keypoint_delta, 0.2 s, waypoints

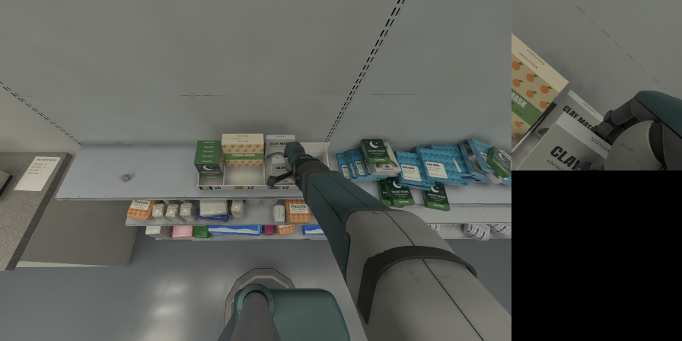R 108 561 325, -2 99 15, 4 -15 99, 16, tips 16 34 124, 22 63 125, 4 65 125. Base. Head 90 62. Camera 890, 0 88 47, 100 0 0

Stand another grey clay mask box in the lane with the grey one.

R505518548479489554483487524t503522491i498485495m500496498 B499500500 E499500
